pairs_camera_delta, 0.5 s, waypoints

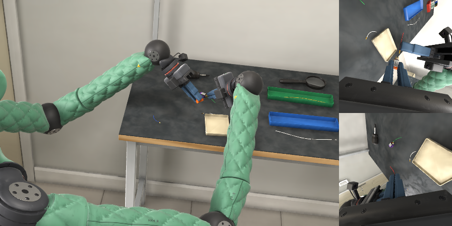R 148 -63 1972, -51 13 85, 35 93 7, 1. L 96 -53 1957, 66 74 13, 45 -25 -86, 11. Camera 2112, 7 -79 -61

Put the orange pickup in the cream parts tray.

R: position x=-4 y=+2 z=+3 rotation rx=+0.0 ry=+0.0 rz=+0.0 grip=-1 | L: position x=+0 y=+0 z=+0 rotation rx=-0.3 ry=-0.1 rz=-0.1 grip=-11
